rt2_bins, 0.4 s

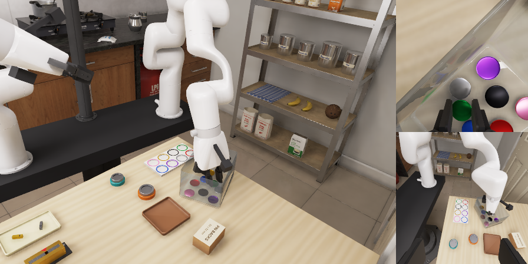R 394 -194 1144, -7 82 -56, 98 16 10, 89. L 568 125 799, 24 6 -97, -25 -96 -13, 25. Camera 1045 -420 1399, -61 59 -52, 66 75 7

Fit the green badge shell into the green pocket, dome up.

0 128 128 128 128 128 128 0 128 130 129 103 112 136 149
